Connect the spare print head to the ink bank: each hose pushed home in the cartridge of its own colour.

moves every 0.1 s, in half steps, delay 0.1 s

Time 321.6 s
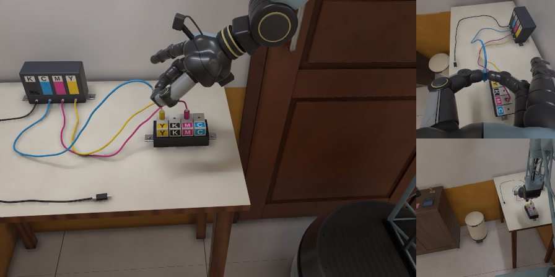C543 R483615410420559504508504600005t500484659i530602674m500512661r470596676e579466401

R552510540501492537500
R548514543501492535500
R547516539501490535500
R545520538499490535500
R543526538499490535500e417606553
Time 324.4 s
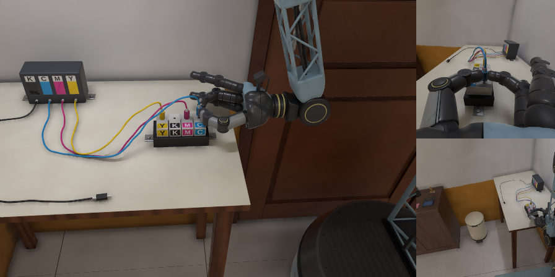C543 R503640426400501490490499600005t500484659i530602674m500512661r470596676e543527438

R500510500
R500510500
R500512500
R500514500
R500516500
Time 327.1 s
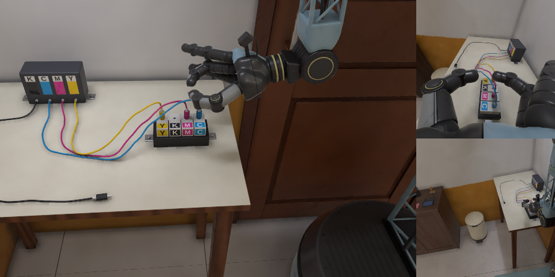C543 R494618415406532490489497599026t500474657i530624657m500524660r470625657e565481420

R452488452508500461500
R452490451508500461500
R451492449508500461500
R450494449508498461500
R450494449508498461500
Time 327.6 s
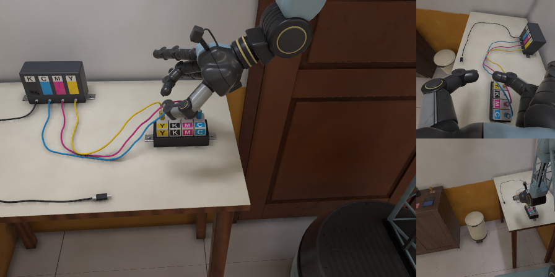C543 R481617402421561492486495599026t500474657i530625656m500524660r470625657e578467407

R450496451508500461500
R450498449508500459500
R448500450508498459500
R446504450506498461500
R447510448506498461500
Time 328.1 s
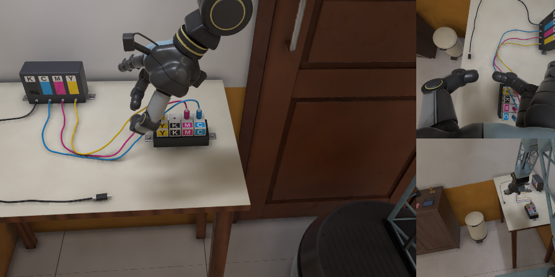C543 R467617388448585496484494598026t500474657i530625656m500524660r470625657e576468397

R447514448508500461500
R448518452508500461500e440566466
R451526453506498461500
R453534461506498461500
R462544466507500463500
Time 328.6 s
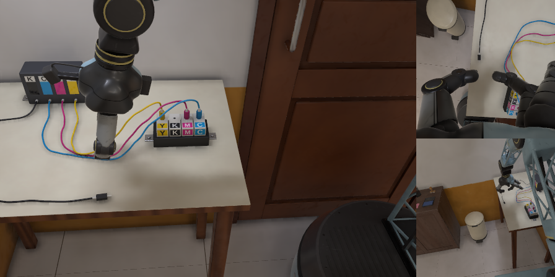C543 R454623375482598502481495598026t500474657i530625656m500524660r470625657e559488388

R475554476505500466500
R482562488506498467500
R489574499505498472500
R496584499505500478500
R500578500501500487500
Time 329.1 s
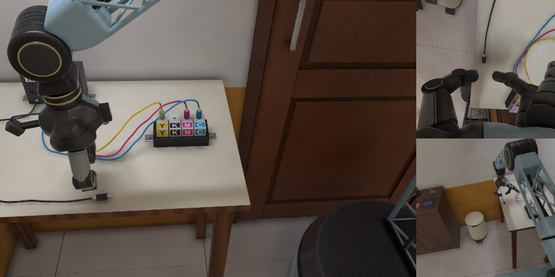C543 R450641371510599507479495598026t500474657i530625656m500524660r470625657e544517384

R500566500
R501548502
R501534502
R501516502
hold
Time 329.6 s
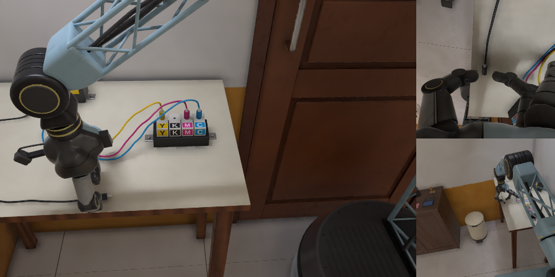C543 R450653372512599507479496598026t500474657i530625656m500524660r470625657e540526384

hold
hold
hold
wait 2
R501512498
R501522496
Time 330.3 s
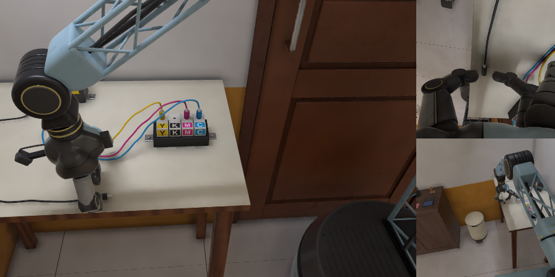C543 R450654371512599507479496598026t500474657i530625656m500524660r470625657e540526384

R499524498
R500516500
R501510502
R500504500
hold
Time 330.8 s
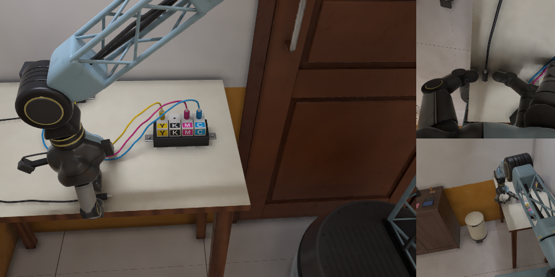C543 R450658371512599507479496598026t500474657i530625656m500524660r470625657e540529383

Rt500502501m500498500
Rt500505501m500495500
Rt500505500m500495500
Rt500504500m500495500
Rt500504500m500495500
Rm500495500
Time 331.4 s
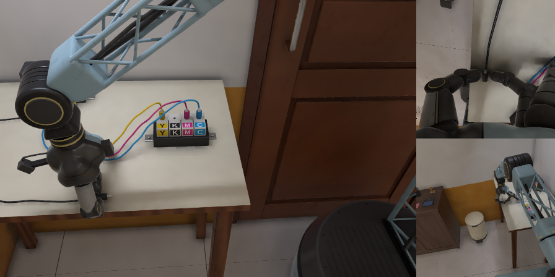C543 R450658371512599507479496598016t500478658i530625656m500518660r470625657e540529383

Rt500504500m500495500
Rt500504500m500495500
Rt500504500m500495500
Rt500500499m500499499
Rt500503497i500497503m500494496r500498502
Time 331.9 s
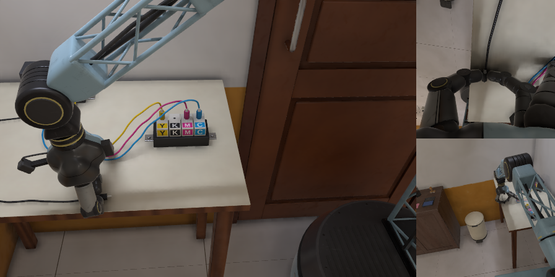C543 R450658371512599507479496598007t500483659i530625656m500513661r470625657e540529383

Rt500504497i500495504m500493496r500496504
Ri500495505r500495505
Rr500495504
Rt500505498i500496503m500492497r500498502
Ri500497502m500492496
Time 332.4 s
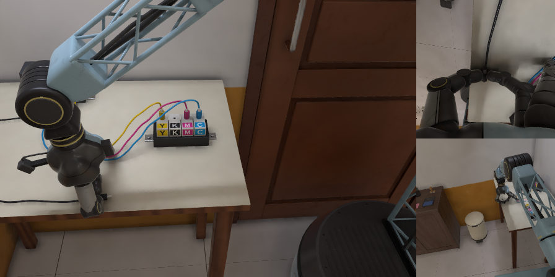C543 R450658371512599507479496598006t500482658i530620661m500512660r470618663e540529383

hold
Rt500506497i500497502m500490495r500501499
Rt500507496i500496503
R500498500i500496503m500489494r500499500
R500476500
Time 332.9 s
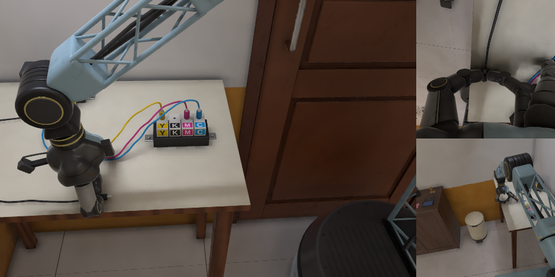C543 R450658371512599507479496598006t500483658i530615665m500512660r470616664e540529383

R500450500t500508496i500497502m500487493r500502499
R502426499501500502500
R500418500500502506500t500509495i500497502m500486492r500503497e521434511
R502422499496504518500
R505428503494504526500t500510494i500498501m500484491r500497502
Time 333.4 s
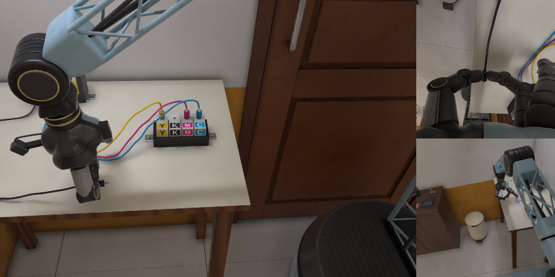C543 R450642371508600506480495598006t500483658i530611667m500512660r470616664e545513385

R507430502494506533500i500498501m500484490r500493504
R507432502493506535500t500511494i500498501m500483490r500493505
R514436513493506537500
R521442526493506537500t500512493i500498501m500481489r500497502
R529452538494504539500i500498502m500481488r500497502
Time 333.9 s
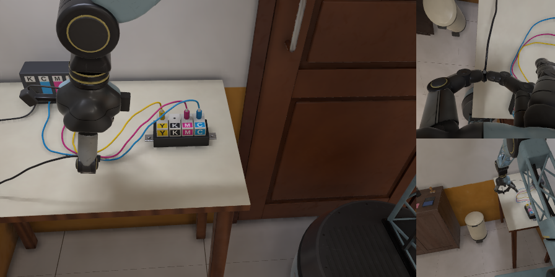C543 R452624373476597501486496599006t500483659i530608669m500512661r470609669e561485388

R533464547496504538500t500513492i500497502m500480487r500497502
R538474552496504538500
R539482554496502538500t500514491i500497501m500479486r500497501
R540490558496500538500
R540494558493500537500t500515491i500498501m500477485r500498501
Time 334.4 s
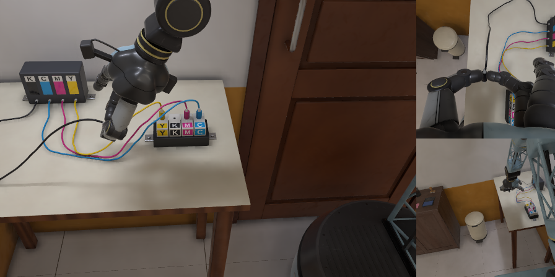C543 R461616386444583497490496599005t500483659i530604671m500511661r470604671e575470394

R538496558494500539500
R538500558494500539500t500516490i500498501m500476484r500498501e498500540
R537502556496498538500
R537504556494496539500i500498501m500475482r500497501
R536506559494496539500
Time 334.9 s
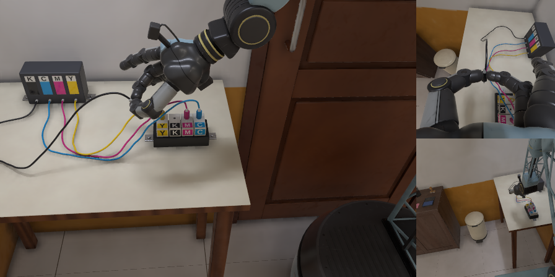C543 R471615402419558493490497599005t500483659i530602672m500511661r470602673e574470406

R536510559494494539500t500517489i500498502m500474481r500498501
R534510557492494539500
R534512559492492539500t500518488i500497502m500473480r500498502
R535514561492492539500i500497501m500472479r500498502
R532518560492492539500e439598576
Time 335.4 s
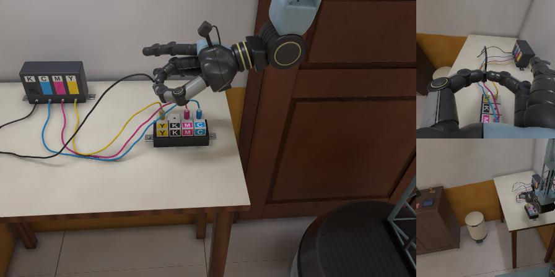C543 R481616417405527486485498599005t500483659i530599674m500511661r470599674e562485424

R531526554490494534500t500519487i500498501m500471478r500497501e443600568
R527534549492494527500
R517542533496496517500i500498501m500470478r500498501
R505552513498498509500
R499552498
